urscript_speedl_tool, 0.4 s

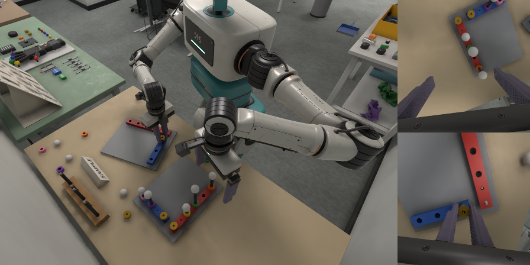R -158 760 595, 0 100 0, 71 0 71, 23. L 42 576 301, 0 100 0, -52 0 85, 128. Base. Camera 804, 0 77 63, 100 0 0

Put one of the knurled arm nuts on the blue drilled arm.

speedl(in_tool([0.000, 0.000, 0.003, 0.00, 0.00, -0.01]), a=5) # right
rq_move(188) # right
speedl(in_tool([0.000, 0.000, 0.000, 0.00, 0.00, 0.00]), a=5) # left
rq_move(0) # left
set_base([0.000, 0.000, 0.000])
